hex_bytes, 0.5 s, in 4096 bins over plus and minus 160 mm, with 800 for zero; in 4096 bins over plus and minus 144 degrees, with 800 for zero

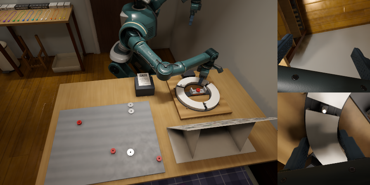R 428 748 756, 0 100 -1, -39 -1 -92, 58. L 395 526 1170, 0 100 0, 27 0 96, 110. Base. Camera 792, 1 76 65, 100 -1 0

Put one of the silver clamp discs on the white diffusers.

7F981E5DC80080080079C800800800800800800000800800800
